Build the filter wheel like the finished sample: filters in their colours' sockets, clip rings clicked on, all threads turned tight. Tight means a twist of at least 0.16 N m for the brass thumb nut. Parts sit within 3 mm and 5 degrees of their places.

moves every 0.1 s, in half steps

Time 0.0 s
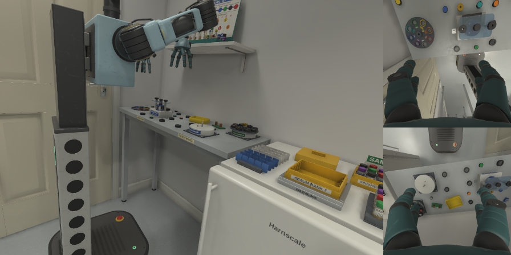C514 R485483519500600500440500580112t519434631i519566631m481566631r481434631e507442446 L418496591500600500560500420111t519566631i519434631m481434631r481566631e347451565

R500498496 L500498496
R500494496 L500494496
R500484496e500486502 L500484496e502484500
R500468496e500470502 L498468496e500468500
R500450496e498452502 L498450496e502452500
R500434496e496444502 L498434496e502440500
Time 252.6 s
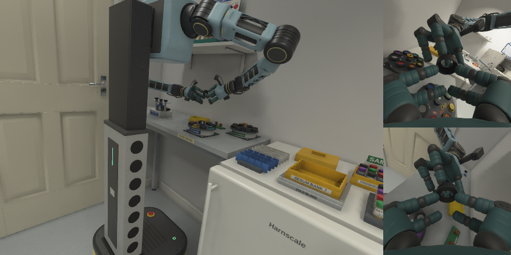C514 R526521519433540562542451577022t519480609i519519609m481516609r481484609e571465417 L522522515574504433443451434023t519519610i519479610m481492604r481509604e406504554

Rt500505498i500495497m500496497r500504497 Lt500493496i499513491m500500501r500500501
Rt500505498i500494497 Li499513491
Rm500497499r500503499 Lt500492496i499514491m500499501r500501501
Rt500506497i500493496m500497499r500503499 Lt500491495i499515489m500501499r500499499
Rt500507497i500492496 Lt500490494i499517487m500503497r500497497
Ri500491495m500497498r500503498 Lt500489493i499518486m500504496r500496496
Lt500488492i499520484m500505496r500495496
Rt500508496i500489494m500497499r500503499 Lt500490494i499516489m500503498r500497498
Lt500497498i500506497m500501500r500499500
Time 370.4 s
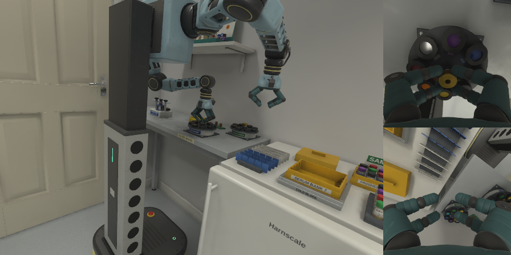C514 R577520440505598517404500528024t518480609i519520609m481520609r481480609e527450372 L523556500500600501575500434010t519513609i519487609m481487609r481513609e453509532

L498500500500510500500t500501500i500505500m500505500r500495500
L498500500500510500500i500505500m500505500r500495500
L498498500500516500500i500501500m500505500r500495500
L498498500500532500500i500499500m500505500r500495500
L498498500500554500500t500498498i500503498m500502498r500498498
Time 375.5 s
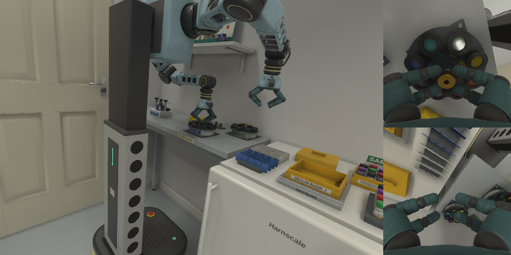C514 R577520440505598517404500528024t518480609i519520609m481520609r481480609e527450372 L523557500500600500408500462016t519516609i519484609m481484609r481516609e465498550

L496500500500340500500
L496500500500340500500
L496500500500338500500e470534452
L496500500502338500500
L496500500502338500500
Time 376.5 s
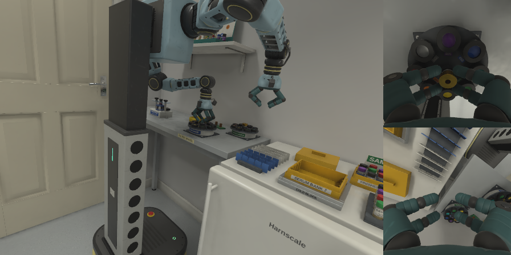C514 R577520440505598517404500528024t518480609i519520609m481520609r481480609e527450372 L522557500500600500570500429016t519516609i519484609m481484609r481516609e453509532

L498498500500482500500
hold
hold
L498500500
Lt500495500i500505500m500505500r500495500
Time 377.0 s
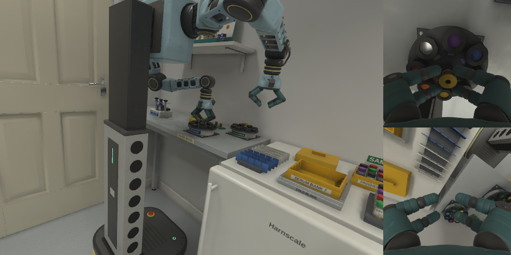C514 R577520440505598517404500528024t518480609i519520609m481520609r481480609e527450372 L523557500500600500576500435016t519516609i519484609m481484609r481516609e453510531

L498500500500504500500
L498500500500506500500t500495500i500505500m500505500r500495500
L498498500500508500500t500495500i500505500m500505500r500495500
L498498500500508500500t500500499i500505500m500505500r500495500
L498498500500510498500t500501500i500505500m500505500r500495500
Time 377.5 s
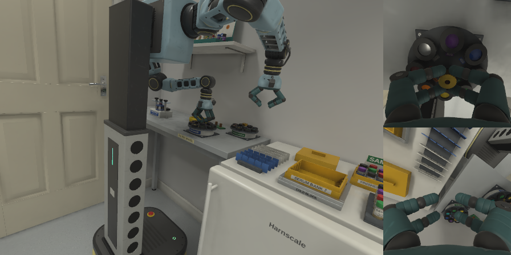C514 R577520440505598517404500528024t518480609i519520609m481520609r481480609e527450372 L523557500500600500573500432003t519511609i519491609m481491609r481509609e453509532

L498500500500516498500i500505500m500505500r500495500
L498500500500532498500t500497499i500502498m500502498r500498498
L498500500500554500500t500494497i500506495m500505495r500494495
L498500500500588500500t500492494i500509491m500509491r500490491e521484536
L498500500500618500500i500510491r500490491
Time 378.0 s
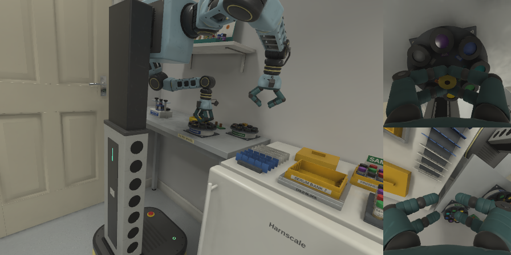C514 R577520440505598517404500528024t518480609i519520609m481520609r481480609e527450372 L523557500500600500548500412000t519507607i519494608m481494608r481506608e455508535

L498498500500638500500t500493496i500510492m500510493r500490492
L496496500500648500500
L496496500500652500500t500495497e534466551
L496496500500652500500t500495496i500510493r500490492
L496498500500652500500r500489492
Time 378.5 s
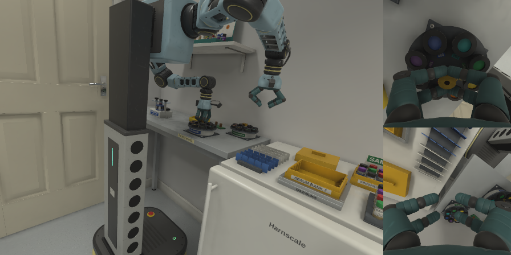C514 R577520440505598517404500528024t518480609i519520609m481520609r481480609e527450372 L523557500500600500463500407000t519506607i519494607m481495608r481506608e460503544

L496498500500652500500
L496498500500654500500e535458537
L496498500500654502500m500510493
L496498500500654502500
L496498500500652500500
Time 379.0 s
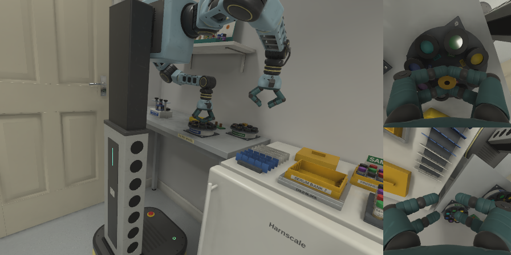C514 R577520440505598517404500528024t518480609i519520609m481520609r481480609e527449372 L523557500500600500400500493000t519506607i519495608m481495608r481506608e467495551

L496498500500652500500m500510492
L496498500500652500500t500495497e532456521
L496498500500654500500
L496498500500654502500t500496498i500508494
L496498500500654502500r500488492
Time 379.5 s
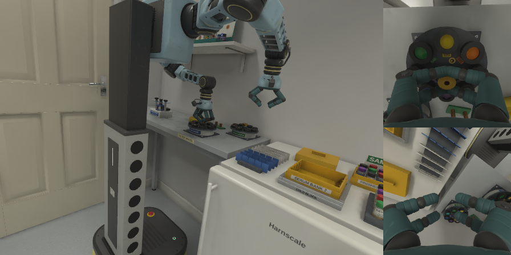C514 R577520440505598517404500528024t518480609i519520609m481520609r481480609e527449372 L523557500500600500442500581000t519504606i519497607m481495608r481506608e472488556

L496498500500652502500m500511492
L496498500500652500500t500496497
L496498500500650500500
L496498500500636500500e524462504
L496498500500614500500
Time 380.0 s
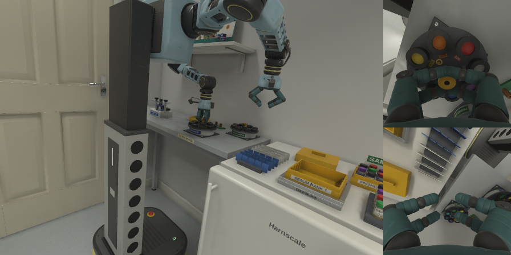C514 R577520440505598517404500528024t518480609i519520609m481520609r481480609e527449372 L523557500500600500526500596000t519504606i519497607m481495608r481506609e477481557

L496498500500576500500
L496498500500542500500
hold
hold
hold
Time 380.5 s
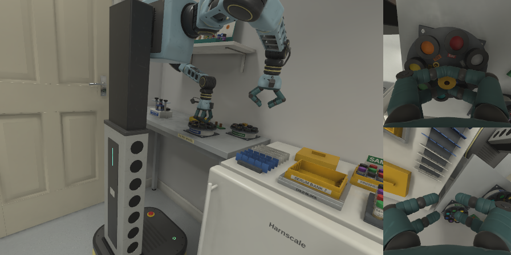C514 R577520440505598517404500528024t518480609i519520609m481520609r481480609e527449372 L523557500500600500557500582000t519504606i519497607m481495608r481506609e478478558

hold
L496498500500496500500
L496498500500492500500t500499499i500503496m500506495r500493494
L496498500500480500500t500507501i500494500m500496499r500503498
L496498500500462500500t500512503i500487502m500490501r500509500
L496498500500434500500t500512502i500486502m500489501r500510500
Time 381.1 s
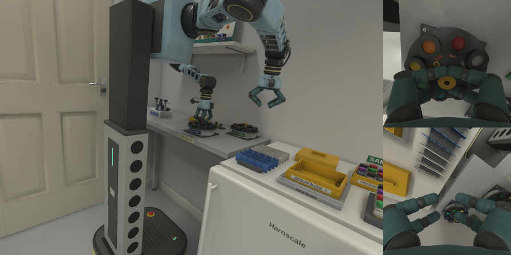C514 R577520440505598517404500528024t518480609i519520609m481520609r481480609e527449372 L523557500500600500551500586000t519510608i519493607m481492608r481508608e478478558

L496498500500404500500t500509502i500487502m500489501r500509501
L496498500502376500500t500503501i500493501
L498498500500356500500i500499500m500498500r500502500
L498500500500346500500t500499500m500501500e479536492
L498500500500342498500i500502500r500499500
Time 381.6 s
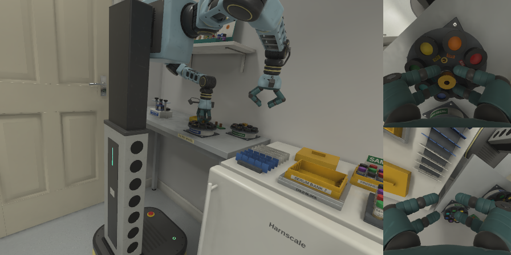C514 R577520440505598517404500528024t518480609i519520609m481520609r481480609e527449372 L523557500500600500475500597018t519517610i519483609m481483609r481517609e474484557

L498500500500340498500
L496498500500338498500
L496498500500338500500
L496500500500338500500
L496500500500338500500e472540474
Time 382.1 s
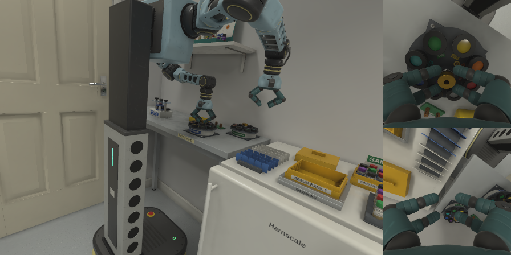C514 R577520440505598517404500528024t518480609i519520609m481520609r481480609e527450372 L523557500500600500403500525016t519517610i519484609m481484609r481516609e469492554

L496500500500338500500
L498498500500340500500
L498498500502340498500
L498498500502340498500
L496500498502338498500e468538456
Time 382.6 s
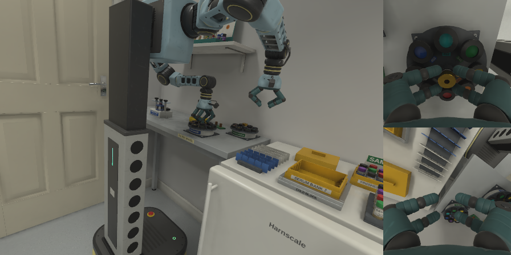C514 R577520440505598517404500528024t518480609i519520609m481520609r481480609e527450372 L523557500500600500431500427016t519517610i519484609m481484609r481516609e463500548

L496500500500338500500
L496500500500338500500
L496500500500338500500
L496500500502342500500e469530444
L496500498502358500500
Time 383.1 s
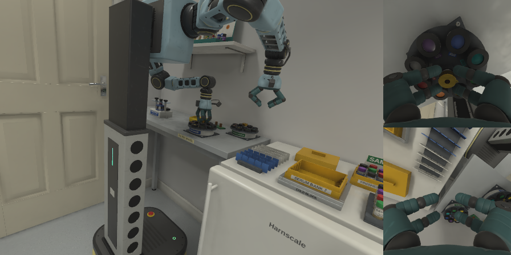C514 R577520440505598517404500528024t518480609i519520609m481520609r481480609e527450372 L523557500500600499531500405016t519517610i519484609m481484609r481516609e456507538

L496500500502382500500
L496498500502420498500
hold
hold
hold
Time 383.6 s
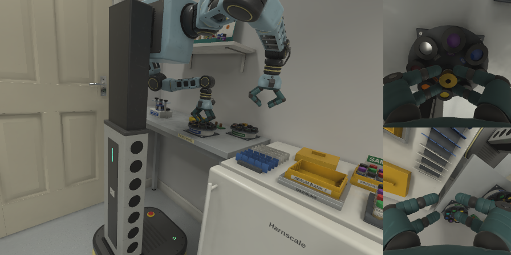C514 R577520440505598517404500528024t518480609i519520609m481520609r481480609e527450372 L522557500500600500576500435016t519517610i519484609m481484609r481516609e453510532

hold
hold
L500500498500504500500t500495500i500505500m500505500r500495500
L500502498500506500500
L500502500500508500500t500495500i500505500m500505500r500495500
L498500500500508500500t500495500i500505500m500505500r500495500
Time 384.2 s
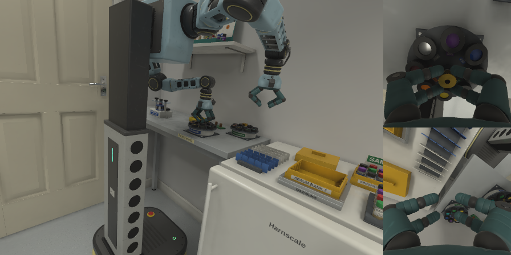C514 R577520440505598517404500528024t518480609i519520609m481520609r481480609e527450372 L523557500500600500574500433008t519512610i519488609m481488609r481512609e453510532

L498500500500510500500t500498500i500501500m500505500r500495500
L498498500500516500500t500500499i500499500m500505500r500495500
L498500500500532500500m500505500r500495500
L498498500500554500500t500497498i500504498m500502498r500498498
L498500500500588500500t500495497i500508495m500505495r500495495
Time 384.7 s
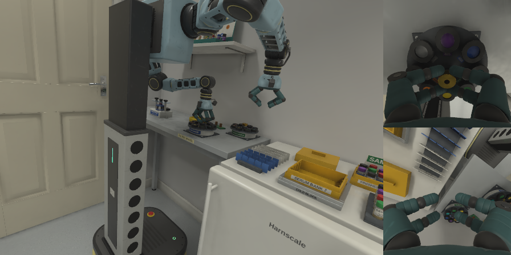C514 R577520440505598517404500528024t518480609i519520609m481520609r481480609e527450372 L523557500500600500563500423005t519510609i519489609m481493610r481507610e454509533

L498500500500618500500t500493496i500510493m500507493r500493493
L496498500500638500500i500509494
L496498500498648500500i500508494m500507494r500493494
L496498500500650500500t500495497i500510493m500509493r500491493e532466552
L496498500500652502500t500495497m500509493r500490493
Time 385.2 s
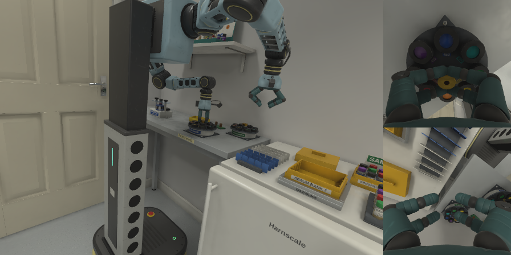C514 R577520440505598517404500528024t518480609i519520609m481520609r481480609e527450372 L523557500500600500483500402000t519506607i519493607m481495607r481506607e459505542

L496496500500652500500
L496496500500654502500t500496498i500507495m500510493r500490493
L498496500500654500500i500507495
L498498500500654500500r500490493e535458535
L498498500498652502500t500495497i500508494r500489492
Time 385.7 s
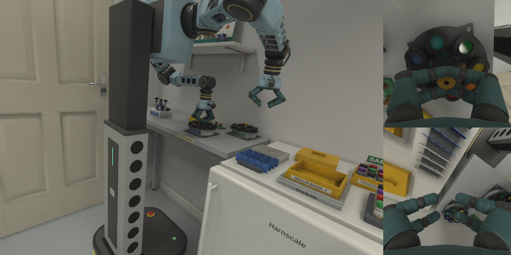C514 R577520440505598517404500528024t518480609i519520609m481520609r481480609e527449372 L523557500501600501407501463000t519504607i519497606m481495608r481506608e465498550

L498498500500652502500i500507495m500511492
L498498500500652502500
L498498500500654500500
L498498498500654500500i500508495r500489492
L496498498500654500500e532456517
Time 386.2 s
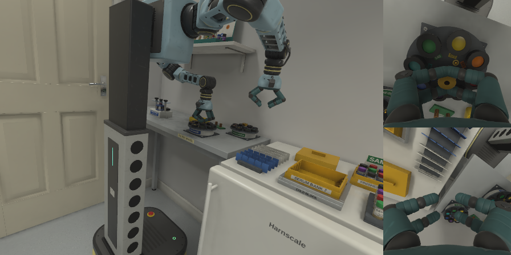C514 R577520440505598517404500528024t518480609i519520609m481520609r481480609e527449372 L523557500500600500420500560000t519503607i519497606m481496608r481504608e471490555

L496498498500652500500
L496498498500652502500
L496498498500654502500
L496498500500650500500
L496498500500636500500
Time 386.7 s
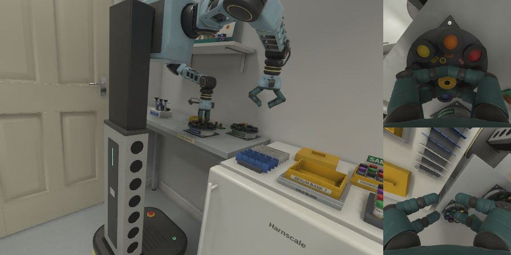C514 R577520440505598517404500528024t518480609i519520609m481520609r481480609e527450372 L523557500500600500498500600000t519504607i519497607m481496608r481504608e476482557

L496498500500614500500
L496498500502576500500
L496498498500542500500
hold
hold
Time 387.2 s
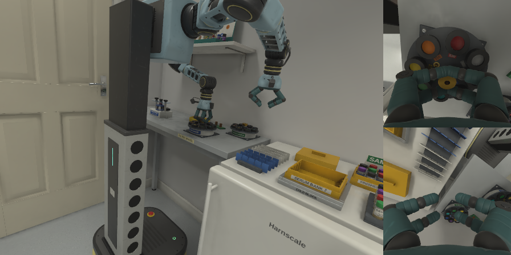C514 R577520440505598517404500528024t518480609i519520609m481520609r481480609e527450372 L523557500500600500556500583000t519504607i519498607m481496608r481504608e478479557

hold
hold
L496498500502496498500t500495496
L496498500502492498500t500499498i500503497m500505495r500495495
L496498500502480498500t500506500i500494500m500495499r500504499
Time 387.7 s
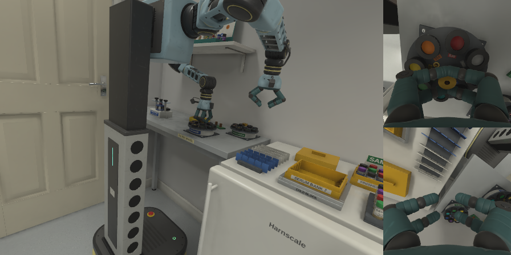C514 R577520440505598517404500528024t518480609i519520609m481520609r481480609e527450372 L523557500500600500555500583000t519504607i519497607m481496608r481504608e478479557

L496498500500464500500t500512502i500487502m500488501r500511501e500504498
L496498500500434500500t500512502i500486503m500487502r500512502
L496498500500404500500t500510502i500487503m500488502r500512502
L498500500500376498500t500504501i500493502m500494501r500509501
L498500500500358498500t500501500i500499500m500499500r500502500
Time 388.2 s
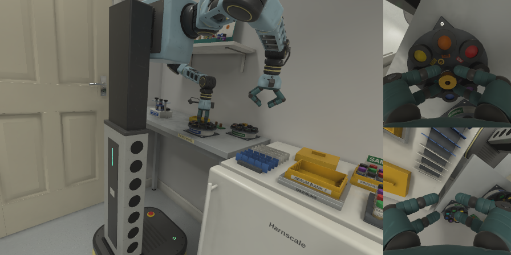C514 R577520440505598517404500528024t518480609i519520609m481520609r481480609e527450372 L523557500500600500506500600019t519518609i519482609m481482609r481518609e476482557

L498500500500346498500t500498500r500499500
L496498500500342500500e475538488
L496498500500340500500r500498500
L498498500500338500500
L498500502500338498500
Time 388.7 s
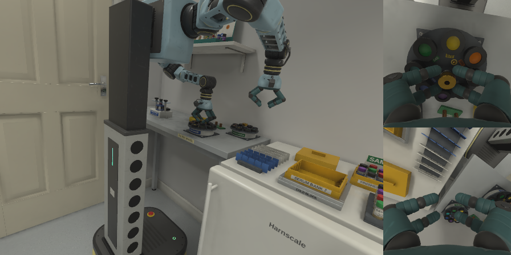C514 R577520440505598517404500528024t518480609i519520609m481520609r481480609e527450372 L523557500500600500416500555016t519516609i519484609m481483609r481516609e471489555

L496500502500338498500
L496500502500338498500e470540476
L496498500500338498500
L496498498500338500500
L496500498500340500500
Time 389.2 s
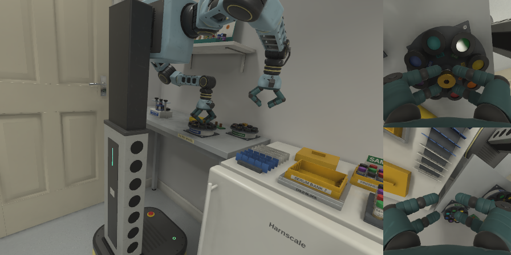C514 R577520440505598517404500528024t518480609i519520609m481520609r481480609e527450372 L523557500500600500412500452016t519516609i519484609m481483609r481516609e465498550

L496500498500340500500
L498500500502340500500e470536456
L496500500502338500500
L496500502502338500500
L496500500502338498500
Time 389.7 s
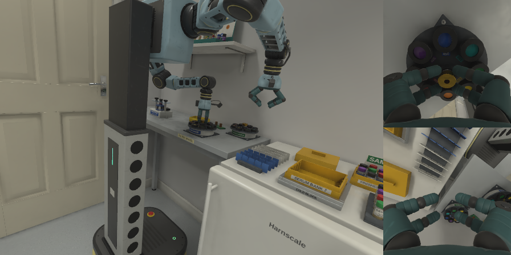C514 R577520440505598517404500528024t518480609i519520609m481520609r481480609e527450372 L523557500500600500500500400016t519516609i519484609m481483609r481516609e458505541

L496498500500342498500e469528442
L496498500500358498500
L498498500500382500500
L498500500502420500500
hold
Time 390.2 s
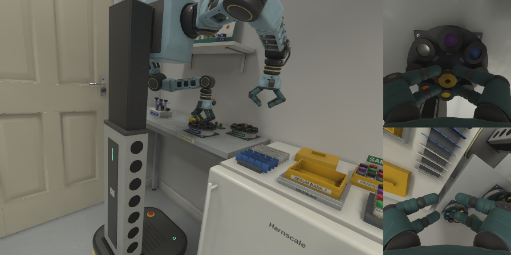C514 R577520440505598517404500528024t518480609i519520609m481520609r481480609e527450372 L523557500500600500573500432016t519516609i519484609m481483609r481516609e453509532

hold
hold
hold
hold
L498498498500504500500t500495500i500505500m500505500r500495500
L498498498500506500500
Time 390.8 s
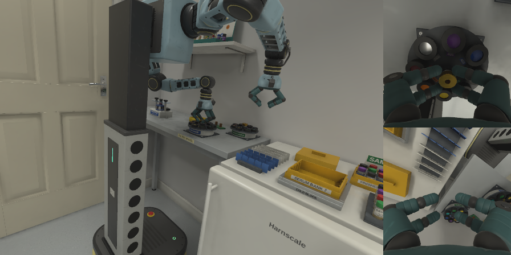C514 R577520440505598517404500528024t518480609i519520609m481520609r481480609e527450372 L523557500500600500576500435011t519513609i519486609m481485609r481514609e453510530

L498500500500508500500t500495500i500505500m500505500r500495500
L498500500500510500500t500495500i500505500m500505500r500495500
L496500500500512500500t500500499i500505500m500505500r500495500
L496498500498516500500i500505500m500505500r500495500
L496498500498532500500i500505500m500505500r500495500e508494519
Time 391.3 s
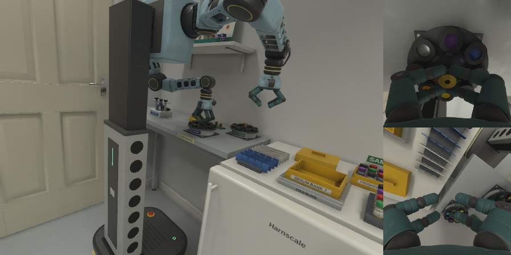C514 R577520440505598517404500528024t518480609i519520609m481520609r481480609e527450372 L523557500500600500571501430003t519511609i519491609m481492609r481508609e453509531

L496498500500556498500t500498499i500502498m500502498r500498498
L498500498500590498500t500494497i500506495m500505495r500494495
L498500498500622500500t500493496i500507493m500507493r500492493
L498498498500642500500i500508493r500492493e530472554
L496498500500652500500t500495497i500509493m500508494r500492493
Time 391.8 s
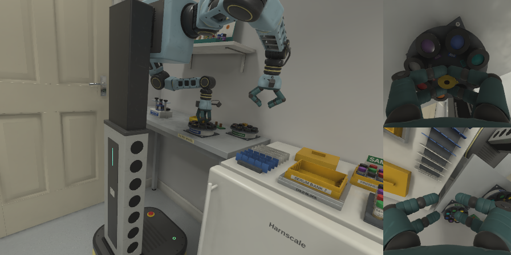C514 R577520440505598517404500528024t518480609i519520609m481520609r481480609e527450372 L523557500500600500520500402000t519507607i519493608m481494608r481506608e457507538

L496498500500656500500t500496497i500509493m500508493r500491493
L496498500500658500500t500496497m500509493
L496496498500658500500t500495496i500510492m500510492r500490492e536460547
L496496498500658500500t500495497m500510493
L496498498500658500500
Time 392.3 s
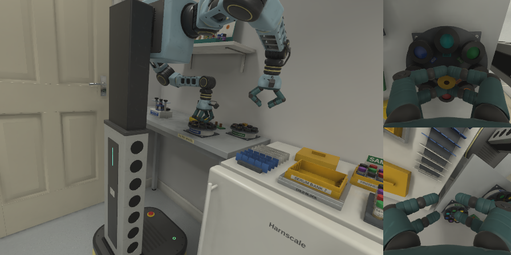C514 R577520440505598517404500528024t518480609i519520609m481520609r481480609e527449372 L523557500501600500419501441000t519505606i519496607m481495607r481505608e463500548

L496498500500658500500
L496496500500658500500t500496498i500508495m500510493r500489492
L496496500500658500500
L496496500500658502500i500508494e536454525
L496498498500658502500t500495497m500511492
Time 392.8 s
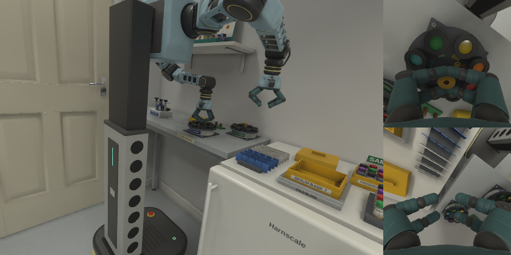C514 R577520440505598517404500528024t518480609i519520609m481520609r481480609e527449372 L523557500500600500409500541000t519504607i519497607m481495608r481505608e469492554

L496498498500658500500
L496498498500658500500
L496498498500658500500
L496498498502658500500
L496498498502660500500e529456506
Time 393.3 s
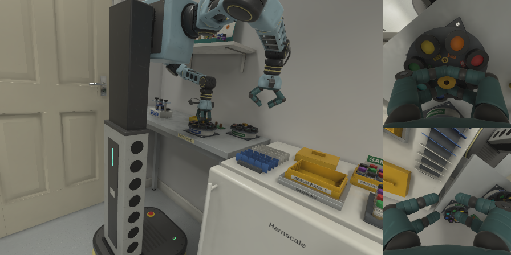C514 R577520440505598517404500528024t518480609i519520609m481520609r481480609e527450372 L523557500500600500490500600000t519504607i519496607m481495608r481506609e474484557

L496498498500656500500
L496498498500640500500
L496498498500616500500
L496498498500578500500
L494498498500544500500
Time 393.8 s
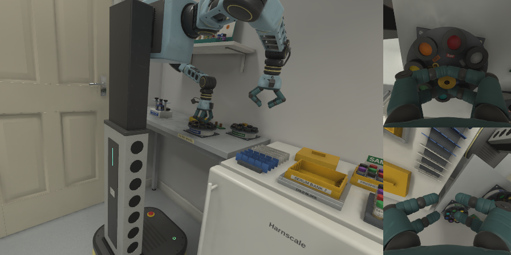C514 R577520440505598517404500528024t518480609i519520609m481520609r481480609e527449372 L523557500500600500565500576000t519504607i519496607m481495608r481506609e478478557

hold
hold
hold
hold
L496498500500500500500
hold
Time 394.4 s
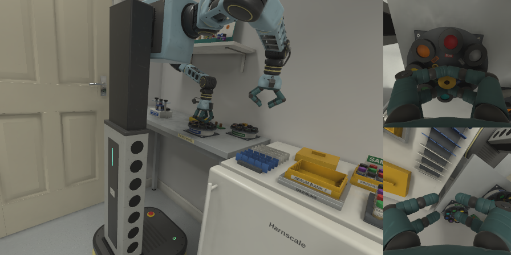C514 R577520440505598517404500528024t518480609i519520609m481520609r481480609e527449372 L523557500499600499569501572000t519504607i519496607m481495608r481506609e479477558

hold
hold
L496498498502496498500i500509493r500488491
L494498498502492498500t500498498i500506495m500507494r500491493
L494498498502480498500t500505500i500496499m500498498r500501497
L494498498500464498500t500512502i500488502m500490501r500510500
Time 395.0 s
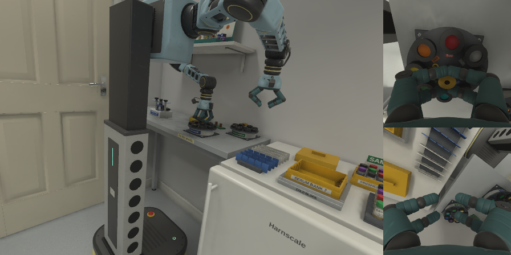C514 R577520440505598517404500528024t518480609i519520609m481520609r481480609e527449372 L523557500500600500565500576000t519507607i519496607m481494608r481507608e479478557

L496498498500438498500t500513502i500485502m500488501r500511500
L496498500500410498500t500511502i500485503m500488502r500511501
L496500502500384498500t500505501i500492501m500493501r500508501
L498500502500364500500t500501500i500498500m500498500r500502500
L498500500500354500500t500498500i500502500m500501500r500499500e479534492
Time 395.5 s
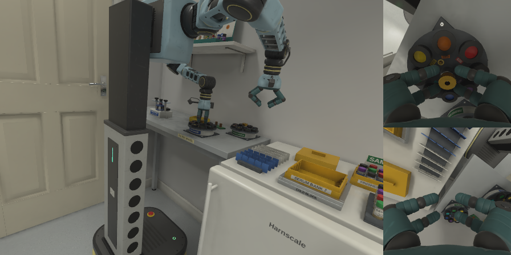C514 R577520440505598517404500528024t518480609i519520609m481520609r481480609e527450372 L522557500500600500505500600021t519519609i519481609m481482609r481519609e476482557

L498500500500350500500
L496500500500350500500r500498500
L496498500500350498500t500499500i500501500m500501500
L498498500500348498500r500499500
L498500500500348498500
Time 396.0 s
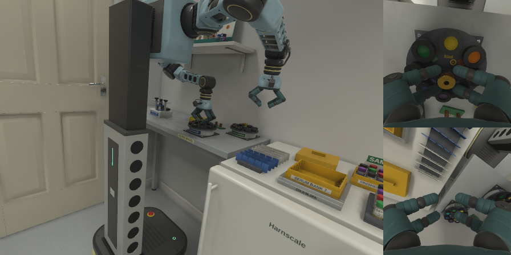C514 R577520440505598517404500528024t518480609i519520609m481520609r481480609e527449372 L522557500500600500425500566017t519517609i519483609m481484609r481517609e471489555

L498500500500348500500e474538478
L496500500500348500500
L496498500500348500500
L496500500500352498500
L496500500500368498500
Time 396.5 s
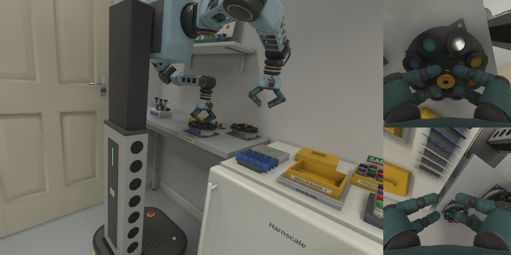C514 R577520440505598517404500528024t518480609i519520609m481520609r481480609e527450372 L522557500500600500407500463017t519516609i519483609m481484609r481516609e465497550

L498500500500388498500e480526476
L498500500500426500500
L498498500500458500500
hold
hold
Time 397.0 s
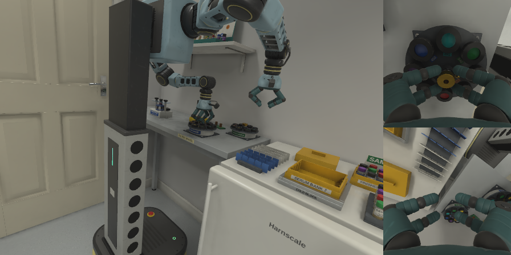C514 R577520440505598517404500528024t518480609i519520609m481520609r481480609e527450372 L522557500500600500430500429017t519516609i519483609m481484609r481516609e462501547

hold
hold
L498500500500502500500t500495500i500505500m500505500r500495500
L498500500500504500500
L498500500500506500500t500495500i500505500m500505500r500495500
L498500500500508500500t500495500i500501500m500505500r500495500
